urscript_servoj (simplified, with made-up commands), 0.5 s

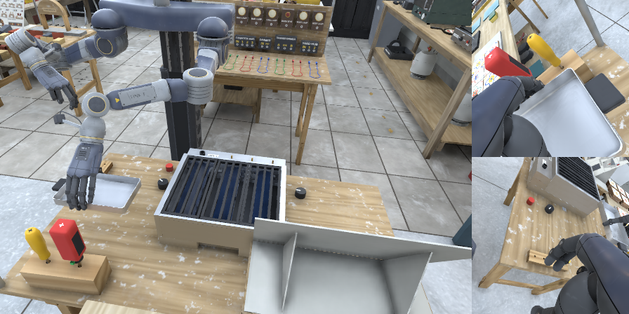R joints 91 71 -65 112 111 -96 -47, 330 -300 229, 0 0 -100, 34 94 0, 56, tips 15 11 124, 24 82 125, 6 82 125, -10 40 66, -21 39 59. L joints -1 87 -88 47 57 -66 54, 684 -24 168, 0 0 -100, -100 0 0, 96, tips 15 19 119, 21 -114 120, 4 -112 123, -12 -112 119, -28 -103 103. Torso joints 569. Base. Camera 1222 458 761, -79 -10 -61, -15 99 4
right: servoj([1.5919, 1.2445, -1.1275, 1.9497, 1.9316, -1.6795, -0.8181])
right: rq_move(106)
right: set_thumb([0.015, 0.011, 0.124])
right: set_index([0.024, 0.082, 0.125])
right: set_middle([0.006, 0.082, 0.125])
right: set_ring([-0.010, 0.040, 0.066])
right: set_little([-0.021, 0.039, 0.059])
left: servoj([-0.0122, 1.5264, -1.5291, 0.8176, 1.0006, -1.1528, 0.9364])
left: rq_move(0)
left: set_thumb([0.015, 0.019, 0.119])
left: set_index([0.021, -0.114, 0.120])
left: set_middle([0.004, -0.112, 0.123])
left: set_ring([-0.012, -0.112, 0.119])
left: set_little([-0.028, -0.103, 0.103])
set_torso([0.569])
set_base([0.000, 0.000, 0.0000])

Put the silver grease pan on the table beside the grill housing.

right: servoj([1.6004, 1.2270, -1.1459, 1.9527, 1.9126, -1.6735, -0.8319])
right: set_index([0.024, 0.083, 0.125])
right: set_middle([0.006, 0.083, 0.125])
left: servoj([-0.0124, 1.5090, -1.5209, 0.8176, 0.9801, -1.1478, 0.9394])
left: set_thumb([0.012, 0.007, 0.122])
left: set_index([0.021, -0.101, 0.124])
left: set_middle([0.004, -0.101, 0.125])
left: set_ring([-0.012, -0.104, 0.122])
left: set_little([-0.029, -0.106, 0.101])
set_torso([0.581])
